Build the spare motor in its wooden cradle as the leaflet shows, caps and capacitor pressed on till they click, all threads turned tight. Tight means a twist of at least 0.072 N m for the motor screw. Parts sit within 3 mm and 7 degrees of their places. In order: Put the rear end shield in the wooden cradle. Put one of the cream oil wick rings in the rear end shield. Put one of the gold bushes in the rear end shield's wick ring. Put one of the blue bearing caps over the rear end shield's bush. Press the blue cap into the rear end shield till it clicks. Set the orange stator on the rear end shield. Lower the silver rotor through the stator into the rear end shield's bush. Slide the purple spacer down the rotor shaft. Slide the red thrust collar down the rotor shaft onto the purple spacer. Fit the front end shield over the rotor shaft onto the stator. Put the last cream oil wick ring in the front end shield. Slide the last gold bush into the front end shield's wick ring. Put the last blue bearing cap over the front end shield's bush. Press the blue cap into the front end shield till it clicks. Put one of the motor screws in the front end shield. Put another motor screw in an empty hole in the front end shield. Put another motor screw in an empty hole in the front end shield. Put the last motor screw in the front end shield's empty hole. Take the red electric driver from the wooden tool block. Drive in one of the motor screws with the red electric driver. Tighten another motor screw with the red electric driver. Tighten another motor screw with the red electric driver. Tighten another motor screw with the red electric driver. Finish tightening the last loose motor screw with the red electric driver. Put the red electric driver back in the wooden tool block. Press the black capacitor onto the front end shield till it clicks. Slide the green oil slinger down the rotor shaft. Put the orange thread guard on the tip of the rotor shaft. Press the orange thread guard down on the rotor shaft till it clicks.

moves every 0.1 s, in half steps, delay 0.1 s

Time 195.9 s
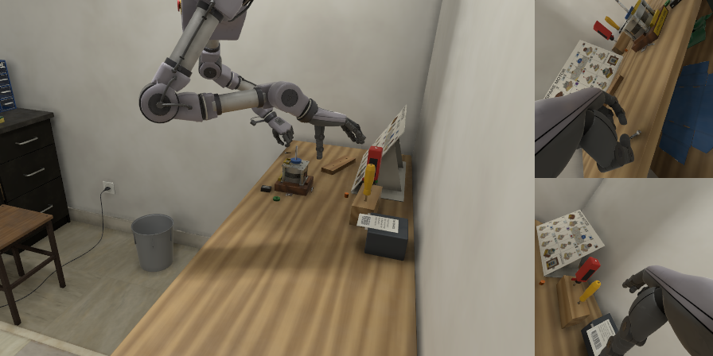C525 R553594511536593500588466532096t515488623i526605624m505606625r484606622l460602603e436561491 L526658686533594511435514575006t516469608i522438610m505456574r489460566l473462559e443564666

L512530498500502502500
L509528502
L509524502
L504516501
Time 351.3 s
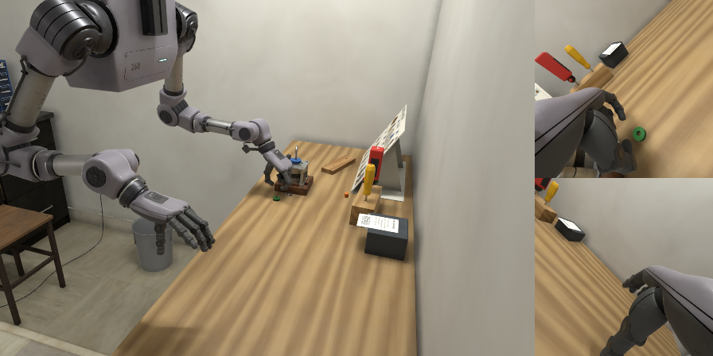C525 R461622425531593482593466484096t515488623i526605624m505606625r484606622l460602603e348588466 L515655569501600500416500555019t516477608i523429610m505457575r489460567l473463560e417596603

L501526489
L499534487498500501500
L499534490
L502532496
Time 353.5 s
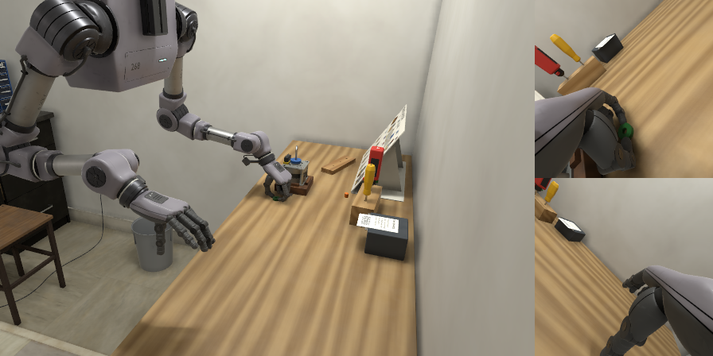C525 R461622425531593482593466484096t515488623i526605624m505606625r484606622l460602603e348588466 L515666567500600500416500555012t516474608i522438609m505456571r489460563l473462556e418599596

Li500503499m500500497l500499498
L500504500m500500497r500499498
hold
L500502500
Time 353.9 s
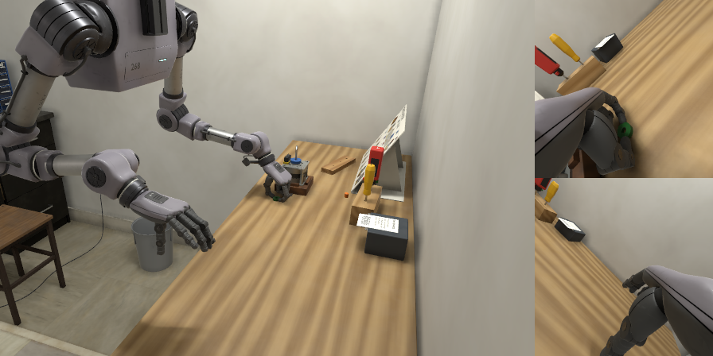C525 R461622425531593482593466484096t515488623i526605624m505606625r484606622l460602603e348588466 L515667567500600499416500555011t515473608i522438609m505456567r489459560l473462554e418599596

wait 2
L500498500
L500496500
L500492500
L500486500
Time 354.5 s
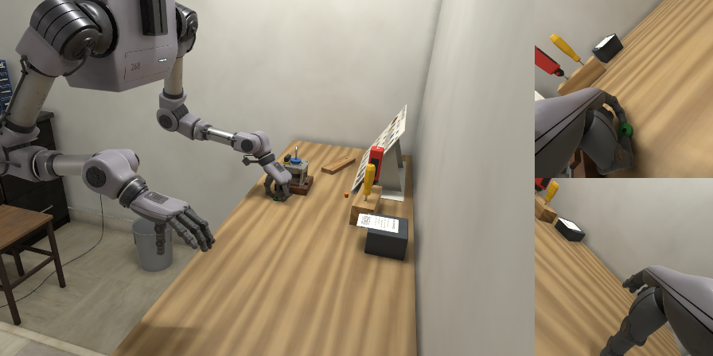C525 R461622425531593482593466484096t515488623i526605624m505606625r484606622l460602603e348588466 L515666567500600499416500555011t515473608i522437609m505456567r488459559l473462554e418599596

L500480500
L500474500
L501460502500508500500
L503446503501520502500
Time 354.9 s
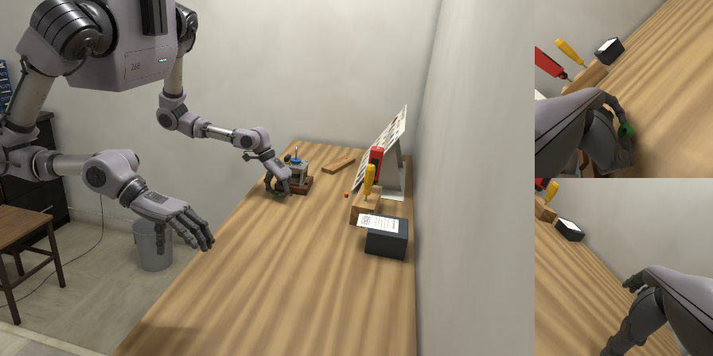C525 R461622425531593482593466484096t515488623i526605624m505606625r484606622l460602603e348588466 L515661566500600499416500555011t515473608i522438609m505456567r488459559l473462554e418598597

L504428505500536500500
L505412503500548500500
L504400505500558500500
L507392505498564501500
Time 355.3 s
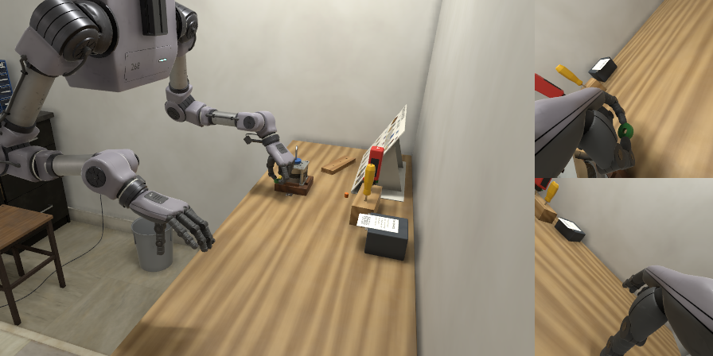C525 R461622425531593482593466484096t515488623i526605624m505606625r484606622l460602603e348588466 L515646567500600500434500575011t515473608i522438609m505456567r488459559l473462554e423594610

L509390511498566501500
L516398518500564503500
L531422539500564503500
L549446558498562501500
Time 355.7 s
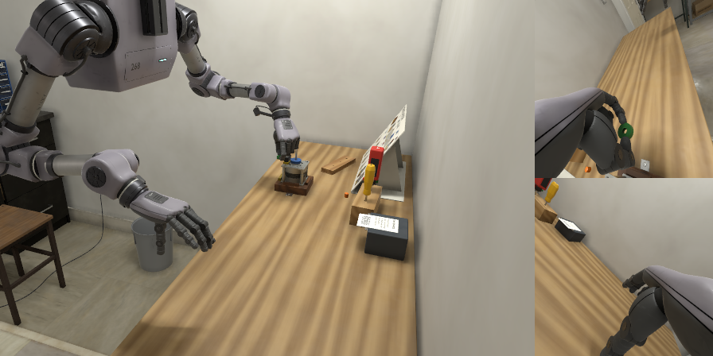C525 R461622425531593482593466484096t515488623i526605624m505606625r484606622l460602603e348588466 L517625570500600501474499596011t515473608i522438609m505456567r488459559l473462554e442576633

L556470570498558501500
L552488566498550501500
L546498555498544501500
L538500546500536500500
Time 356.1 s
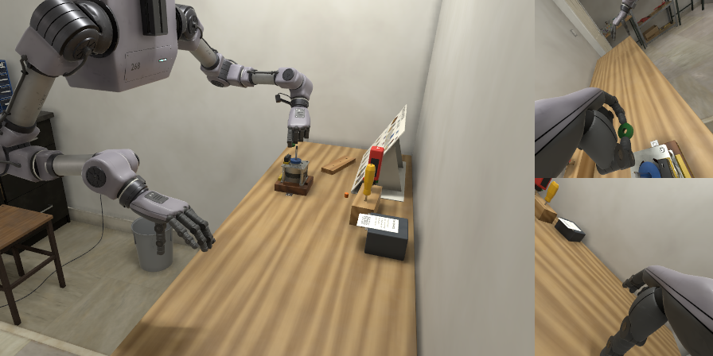C525 R461622425531593482593466484096t515488623i526605624m505606625r484606622l460602603e348588466 L528620583500600500513500599011t515473608i522438609m505456567r488459559l473462554e458566637

L529500536501526502500
L520502525501518502500
L509502513501510502500
hold
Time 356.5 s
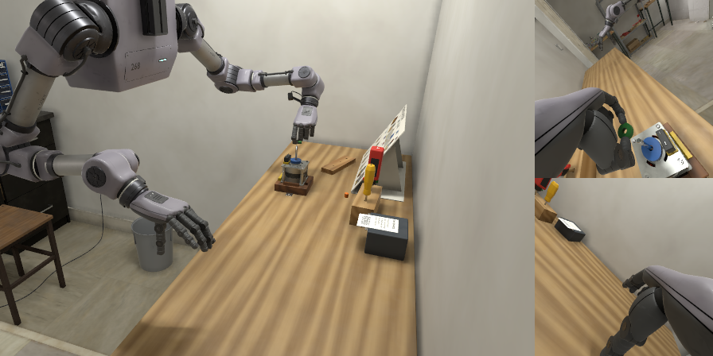C525 R461622425531593482593466484096t515488623i526605624m505606625r484606622l460602603e348588466 L533620590499600500530500595011t515473608i522438609m505456567r488459559l473462554e465571630

L501500502
hold
hold
hold
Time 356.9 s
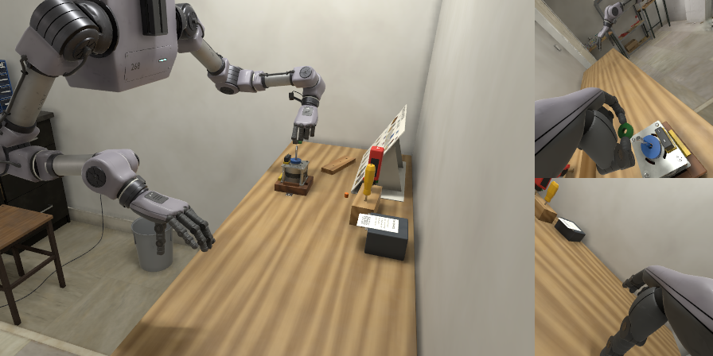C525 R461622425531593482593466484096t515488623i526605624m505606625r484606622l460602603e348588466 L533620590499600500530500595011t515473608i522438609m505456567r488459559l473462554e466571629

L497504505503500497500
L495508512506500498500
L493508514506500498500
L495508512506500498500
L496506511506500498500
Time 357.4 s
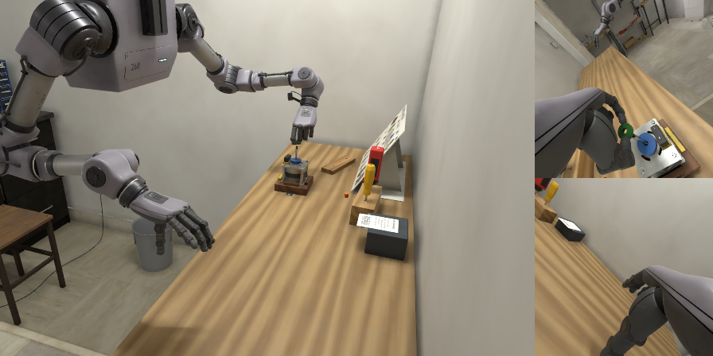C525 R461622425531593482593466484096t515488623i526605624m505606625r484606622l460602603e348588466 L533621592501600504530496595011t515473608i522438609m505456567r488459559l473462554e464570630

L497506508504500499500
L498506504
L498506501
L500506500
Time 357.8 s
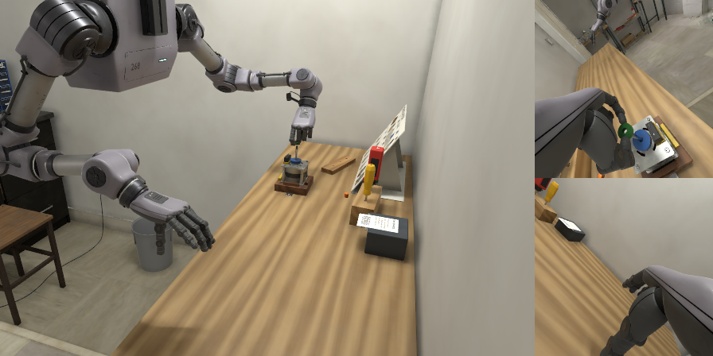C525 R461622425531593482593466484096t515488623i526605624m505606625r484606622l460602603e348588466 L532622594502600506530494595011t515473608i522438609m505456567r488459559l473462554e464570631

L500506500
L500508500
L500512500
L500516500
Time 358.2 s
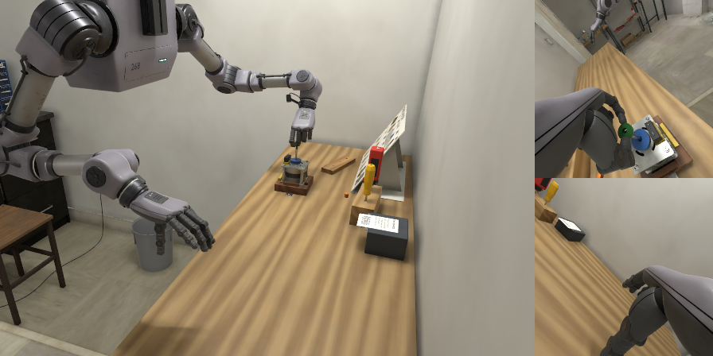C525 R461622425531593482593466484096t515488623i526605624m505606625r484606622l460602603e348588466 L532624594502600506530494595011t515473608i522438609m505456567r488459559l473462554e464572630

L500522500
L500536500
L500546500
L500544500
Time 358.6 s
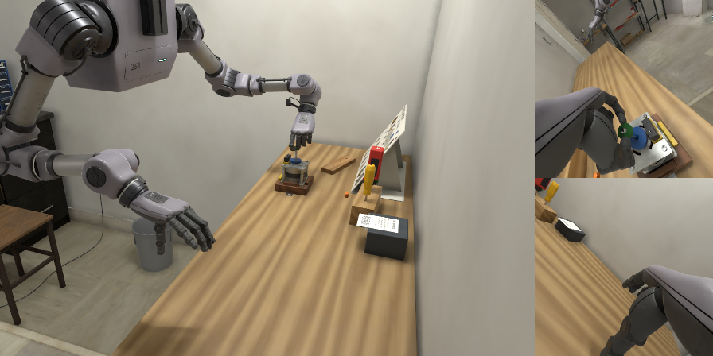C525 R461622425531593482593466484096t515488623i526605624m505606625r484606622l460602603e348588466 L532629594502600506530494595011t515473608i522438609m505456567r488459559l473462554e463575627

L500534500
L501522502
L500514500
L500506500
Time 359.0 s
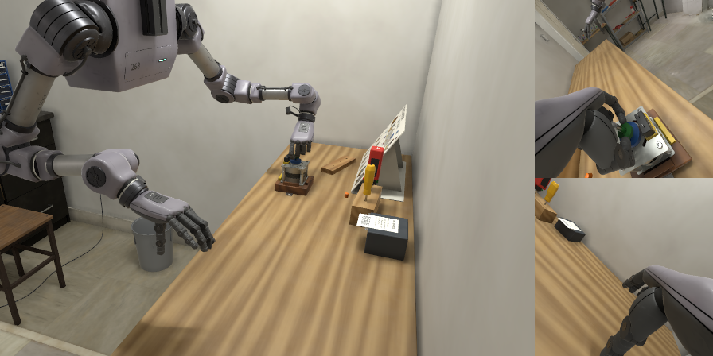C525 R461622425531593482593466484096t515488623i526605624m505606625r484606622l460602603e348588466 L532636594501600506530494595011t515473608i522438609m505456567r488459559l473462554e463579623

L500504500
hold
hold
hold
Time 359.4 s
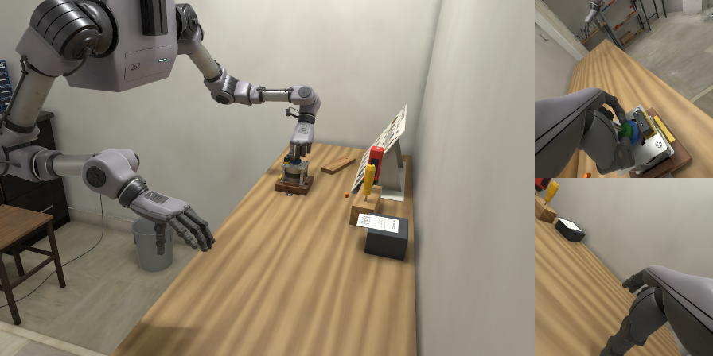C525 R461622425531593482593466484096t515488623i526605624m505606625r484606622l460602603e348588466 L532637594502600506530494595011t515473608i522438609m505456567r488459559l473462554e463579622

Lt501498499i500501500
L500500500500502500500t500501500i500501500
Li500499500
hold
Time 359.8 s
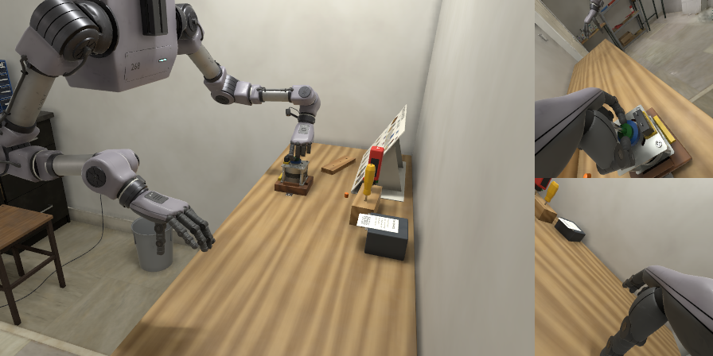C525 R461622425531593482593466484096t515488623i526605624m505606625r484606622l460602603e348588466 L532637594502600506531494595011t515473608i522438609m505456567r488459559l473462554e463579622

Lt500502500i500498500
Li500498500
Lt500504500i500496500
Lt500502500
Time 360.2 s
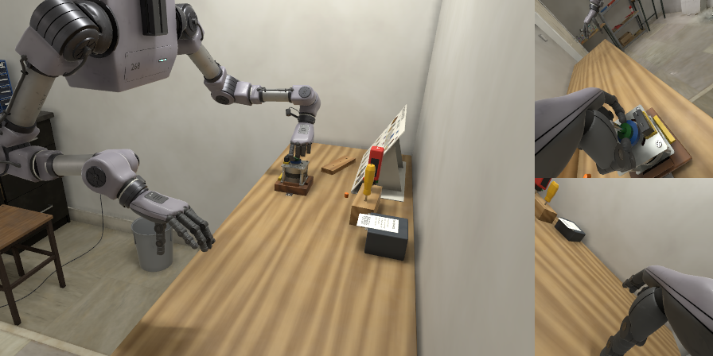C525 R461622425531593482593466484096t515488623i526605624m505606625r484606622l460602603e348588466 L532637594502600506531494595015t515475608i523435609m505456567r488459559l473462554e463580622

Li500496500m500500503r500501503l500501502
L500496500t500498500i500501500m500500508r500501507l500501505
L500478500t500499500i500501500m500500507
L502460499500496500500t501497500i500504499m500500502r500500502l500500502
